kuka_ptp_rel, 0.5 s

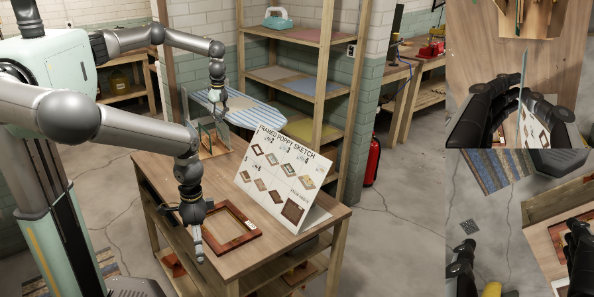R joints 97 31 -125 96 -58 3 43, 525 -195 200, -1 0 -100, -36 93 0, 126, tips 0 -75 145, 23 74 147, 0 74 147, -23 74 147. L joints 92 73 -106 87 -78 2 -44, 465 527 257, -4 -1 -100, 85 52 -4, 0, tips 0 9 144, 23 -5 146, 0 -5 146, -23 -5 147. Torso joints 907. Base. Camera 751 -869 878, -17 86 -48, 99 16 -5

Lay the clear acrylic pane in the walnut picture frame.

R: PTP_REL {A1 0.39, A2 0.10, A3 0.12, A4 0.33, A5 -0.30, A6 0.17, A7 0.18}
L: PTP_REL {A1 0.25, A2 -13.23, A3 -5.48, A4 5.96, A5 4.05, A6 3.15, A7 17.47}
SET_torso({t1 -3.4})
